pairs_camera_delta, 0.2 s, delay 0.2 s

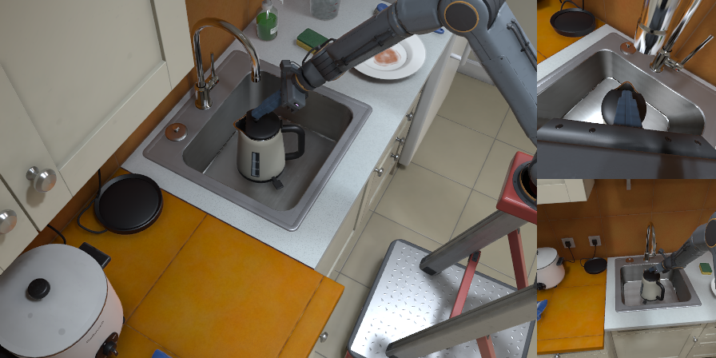R -32 -188 1579, -70 41 59, -1 -83 56, 0. Camera 2189, 1 -56 -83

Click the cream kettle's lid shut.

position x=+0 y=+8 z=+11 rotation rx=+0.1 ry=-0.1 rz=+0.2
